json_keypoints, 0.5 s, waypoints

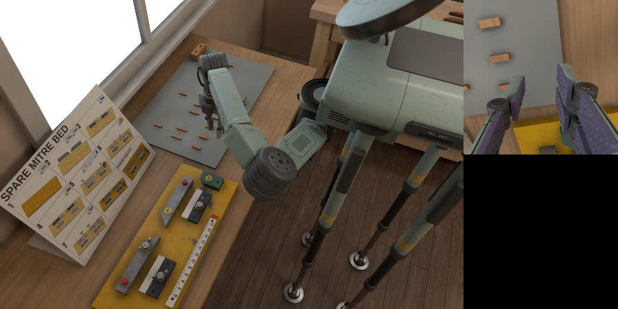R 524 79 107, 0 0 -100, -98 18 0, 32. Base. Camera 160 802 1007, 24 -57 -79, -92 -40 1
{"arm": {"points": [524.7, 78.1, 226.9, 550.1, 73.9, 106.8, 498.7, 83.2, 107.0]}, "base": [0.0, 0.0, 0.000]}

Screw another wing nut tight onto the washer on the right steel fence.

{"arm": {"points": [523.8, -62.9, 216.9, 550.4, -63.9, 97.0, 498.1, -62.9, 96.8]}}
